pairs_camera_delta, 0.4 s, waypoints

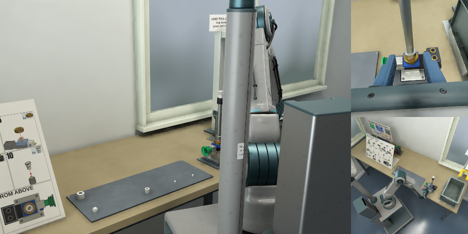R 214 39 1434, -53 28 80, 79 -17 59, 43. Base. Camera 610, 1 -96 -29

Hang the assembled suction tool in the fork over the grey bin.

position x=-35 y=+13 z=+52 rotation rx=+0.5 ry=+0.0 rz=+0.1 | base forward=+0 left=+0 turn_left=+0.0
